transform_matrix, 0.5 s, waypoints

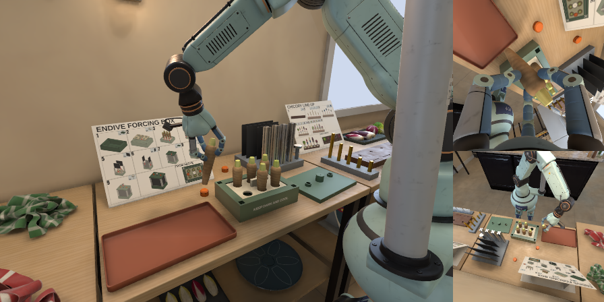R 391 288 214, 16 -36 -92, 36 -85 39, 33, tips 0 -22 145, 23 13 146, -22 12 145. Base. Camera -180 585 449, 80 -50 -34, -54 -84 0
matrix: 0.920 0.358 0.157 0.391 0.391 -0.849 -0.356 0.288 0.006 0.389 -0.921 0.214; gripper: 0.033; thumb: 0.000 -0.022 0.145; index: 0.023 0.013 0.146; middle: -0.022 0.012 0.145
base: 0.000 0.000 0.000

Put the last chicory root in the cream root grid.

matrix: 0.898 0.357 0.259 0.339 0.441 -0.721 -0.535 0.193 -0.004 0.594 -0.804 0.198; gripper: 0.018; thumb: 0.000 -0.019 0.143; index: 0.014 0.009 0.143; middle: -0.013 0.008 0.142
